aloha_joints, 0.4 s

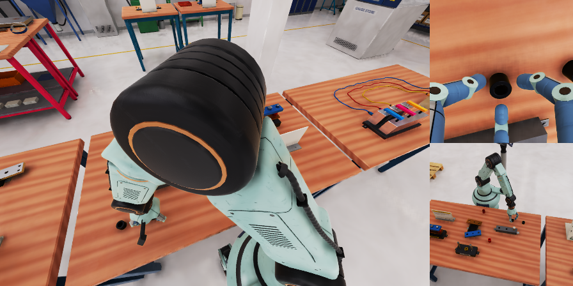R joints -53 26 123 -13 18 14, 264 361 31, 10 13 -99, 63 75 17, 43, tips 0 -30 147, 26 15 147, -26 15 147. Torso joints 312. Base. Head -20 52. Camera 41 184 658, 58 -21 -78, -35 -94 0
[-0.925, 0.462, 2.144, -0.221, 0.322, 0.250, 0.31, 0.000, -0.030, 0.147, 0.026, 0.015, 0.147, -0.026, 0.015, 0.147, 0.312, 0.000, 0.000, 0.000, -0.352, 0.901]

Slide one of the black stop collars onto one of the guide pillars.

[-0.923, 0.489, 2.133, -0.213, 0.319, 0.240, 0.17, 0.000, -0.023, 0.146, 0.020, 0.011, 0.146, -0.018, 0.011, 0.145, 0.312, 0.000, 0.000, 0.000, -0.353, 0.900]
